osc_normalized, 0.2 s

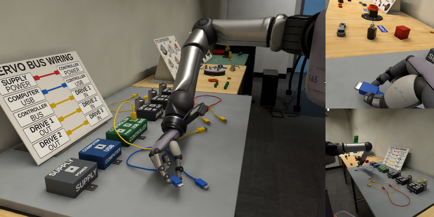R 464 -3 863, -21 60 -78, 95 32 0, 5, tips 13 26 104, 14 51 106, 6 38 53, -8 36 47. Base. Camera 589 535 1209, -18 -93 -31, -98 19 0

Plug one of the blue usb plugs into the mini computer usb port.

[0.052, -0.070, 0.160, -0.219, -0.070, -0.142, 1.00, 0.000, 0.010, -0.005, 0.003, -0.015, -0.008, 0.000, 0.000, 0.000, 0.000, 0.005, -0.006, 0.000, 0.000, 0.000]
